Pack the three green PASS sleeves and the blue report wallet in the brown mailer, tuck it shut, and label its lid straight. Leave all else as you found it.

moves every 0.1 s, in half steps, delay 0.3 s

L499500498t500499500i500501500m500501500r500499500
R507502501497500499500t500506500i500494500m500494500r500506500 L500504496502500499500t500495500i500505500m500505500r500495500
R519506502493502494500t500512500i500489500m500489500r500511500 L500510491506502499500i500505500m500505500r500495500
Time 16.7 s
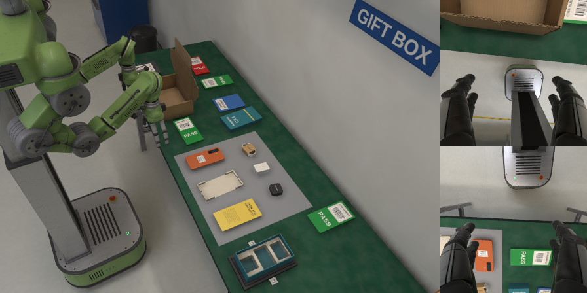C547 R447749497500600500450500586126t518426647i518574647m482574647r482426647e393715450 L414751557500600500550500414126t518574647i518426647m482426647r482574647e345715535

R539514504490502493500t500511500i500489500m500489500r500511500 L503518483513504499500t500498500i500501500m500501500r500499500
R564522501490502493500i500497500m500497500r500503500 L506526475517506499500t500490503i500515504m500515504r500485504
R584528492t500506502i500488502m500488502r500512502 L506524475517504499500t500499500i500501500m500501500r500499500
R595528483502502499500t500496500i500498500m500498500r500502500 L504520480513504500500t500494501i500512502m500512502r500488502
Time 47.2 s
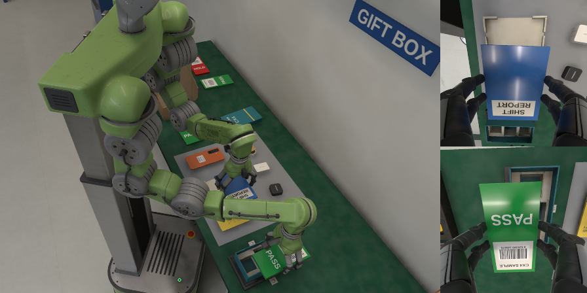C547 R564757370500600499456501590081t518450647i518547647m482547647r482450647e488706391 L528749433500600500589500545099t518559648i518444647m482443647r482558646e478714487

B474529500
B471532500
L497498503 B468536499
B465540499
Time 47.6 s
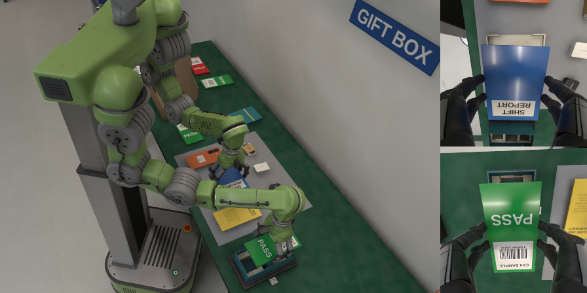C547 R556756382500600499456501590081t518450647i518547647m482547647r482450647e480706403 L520749445500600500589500545099t518559648i518444647m482443647r482558646e470714500

B463543499
B461545499
B458547499
B456549499
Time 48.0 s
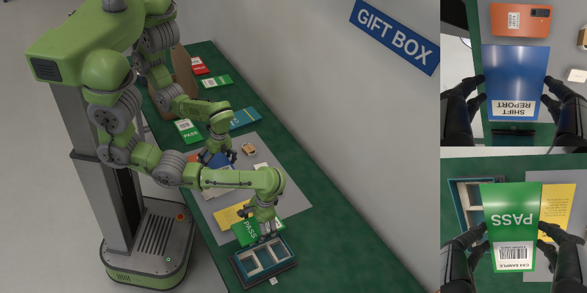C547 R544757401500600499457501590081t518450647i518547647m482547647r482450647e468706423 L508749463500600500590500544099t518559648i518444647m482443647r482558646e458714520

B455551499
B454552499
B454552499
B454553499
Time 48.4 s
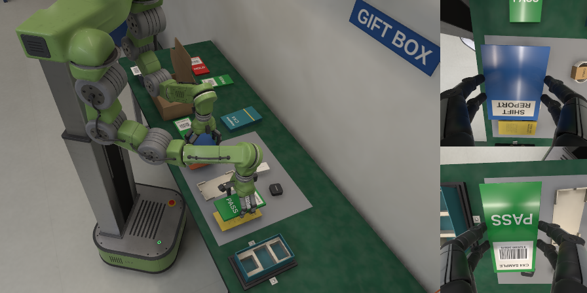C547 R531756422500600498457501590081t518450647i518547647m482547647r482450647e456706441 L495749485500600500590500544099t518559648i518444647m482443647r482558646e446714538

B454553499
B454552499
B454551499
B455550499
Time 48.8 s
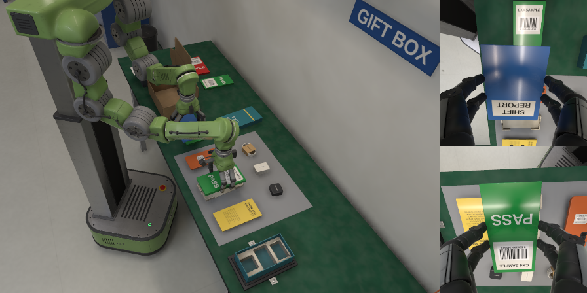C547 R514756448500600498457502590081t518450647i518547647m482547647r482450647e440706468 L478749511500600500590500544099t518559648i518444647m482443647r482558646e430714565

B458548499
B460546499
B461544499
B464541499
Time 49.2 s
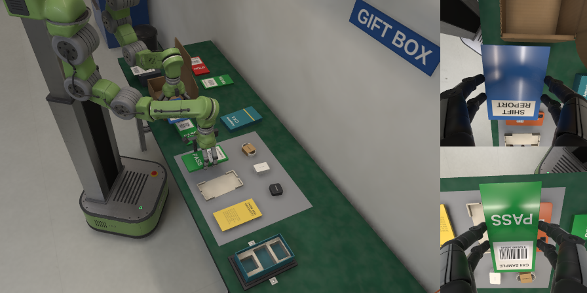C547 R495756478500600498458502591081t518450647i518547647m482547647r482450647e420706500 L460749541500600500590500544099t518559648i518444647m482443647r482558646e410714597

B467537499
B470534500
B473530500
B477526499
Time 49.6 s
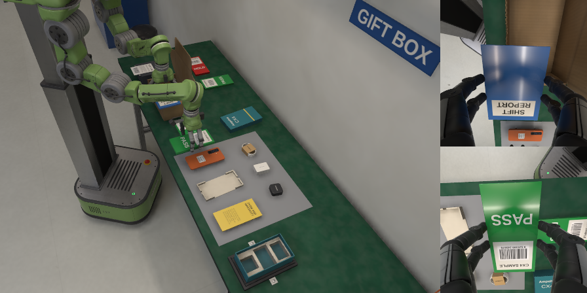C547 R482756499500600498458502591081t518450647i518547647m482547647r482450647e407706521 L447749563500600500590500543099t518559648i518444647m482443647r482558646e397714618

B481522499
B484518500
B488513500
B492509500
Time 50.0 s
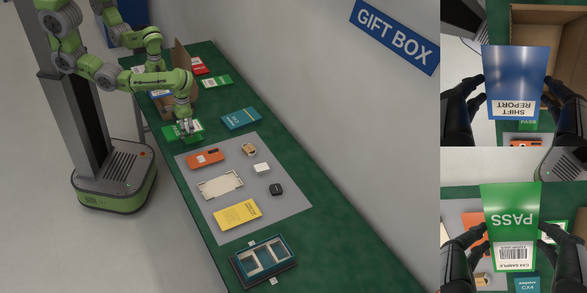C547 R473756514500600498458502591081t518450647i518547647m482547647r482450647e398706535 L438748577500600500590500543099t518559648i518444647m482443647r482558646e389714632

hold
hold
hold
hold
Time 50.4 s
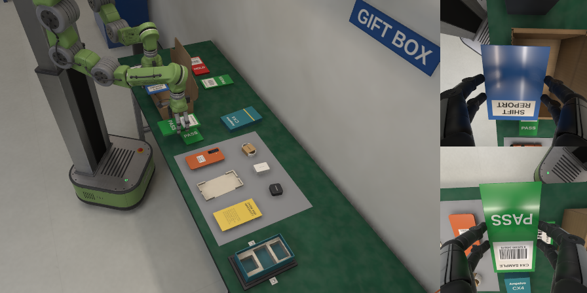C547 R469756520500600498458502591081t518450647i518547647m482547647r482450647e395706540 L434748584500600500590500543099t518559648i518444647m482443647r482558646e386714637

hold
hold
hold
hold
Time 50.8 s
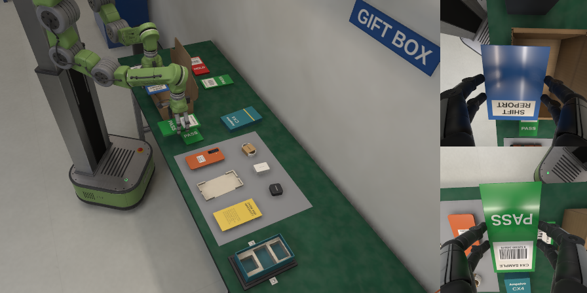C547 R469757519500600499458501591081t518450647i518547647m482547647r482450647e395706540 L434749583500600500590500543099t518559648i518444647m482443647r482558646e386714637

hold
R497498508500494500500 L514504502
R493496519500488500500 L532508503e517500488
R491496528500482500500 L554514504e527496483
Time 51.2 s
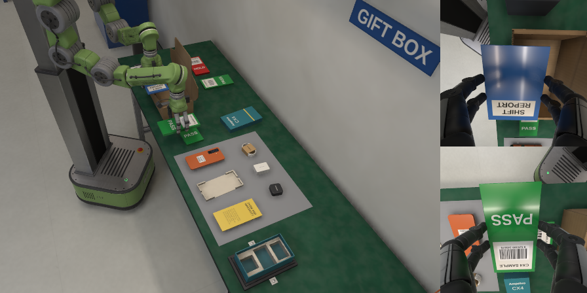C547 R469756520500600498458502591081t518450647i518547647m482547647r482450647e395706540 L434749583500600500590500543099t518559648i518444647m482443647r482558646e386714637

R488496532500478500500e494500507 L567520507e533492481
R491496528500480500500e496504506 L560516506e530492484
R493496523500486500500e494500507 L541510503e521496488
R495496513500492500500 L521504502
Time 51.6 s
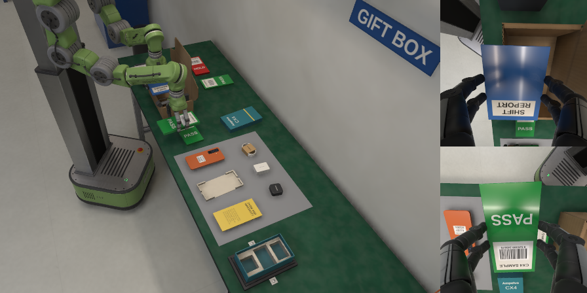C547 R468756524500600498449501586081t518450647i518547647m482547647r482450647e393707542 L443751584499600500590500543099t518559648i518444647m482443647r482558646e391713633

hold
R496498502
L496498502
hold
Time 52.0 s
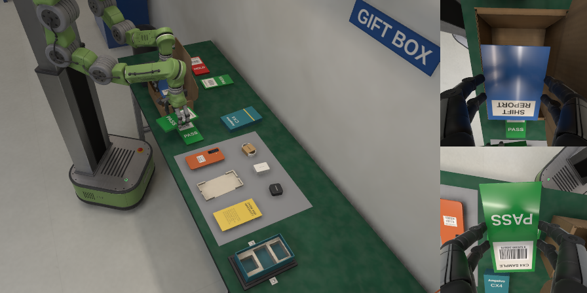C547 R467756528500600498441502581081t518450647i518547647m482547647r482450647e392707543 L451754584499600500590500543099t518559648i518444647m482443647r482558646e394713632

hold
R501498502
L501500502
hold
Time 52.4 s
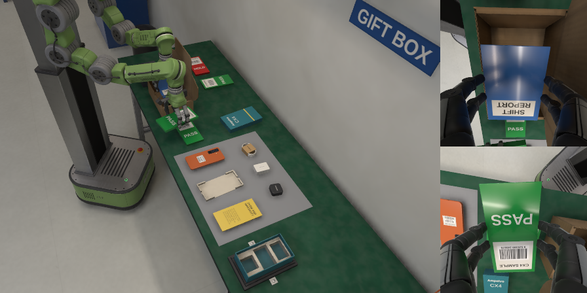C547 R467756528500600498441501581081t518450647i518547647m482547647r482450647e392707543 L451754584500600500590500543099t518559648i518444647m482443647r482558646e394713632

hold
hold
L499502503
L500508504
L502524505
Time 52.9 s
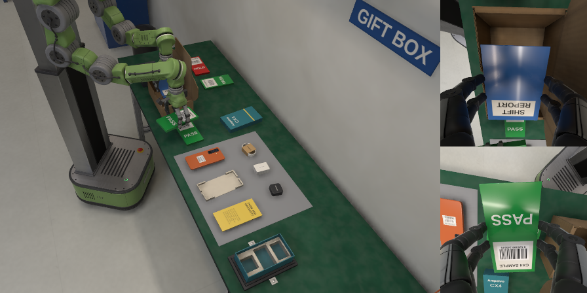C547 R467756528500600498441501581081t518450647i518547647m482547647r482450647e392707543 L451754584500600500590500543099t518559648i518444647m482443647r482558646e394713632

L504540505500498500500
L502558504
L499570503
L497572503
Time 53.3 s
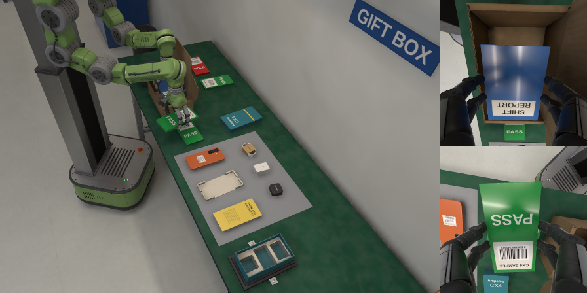C547 R467756528500600498441501581081t518450647i518547647m482547647r482450647e392707543 L452759585500600500590500544099t518559648i518444647m482443647r482558646e394716632

L499562503
L498548501
L496534502
L496522502
